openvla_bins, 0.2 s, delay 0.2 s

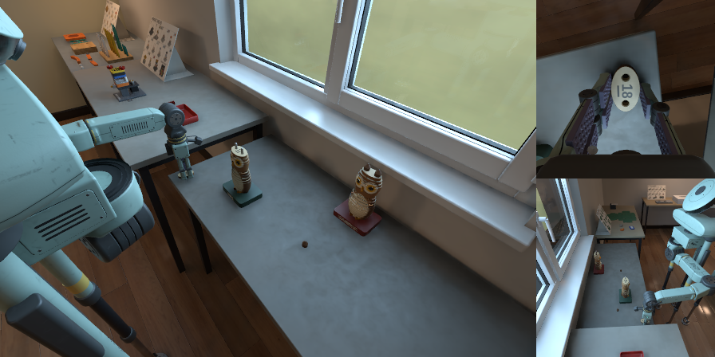R -328 -28 1057, -1 75 66, -41 -60 68, 35. Base. Camera 697, 1 -75 -66

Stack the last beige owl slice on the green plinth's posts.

129 120 121 128 128 128 53 128 128 128
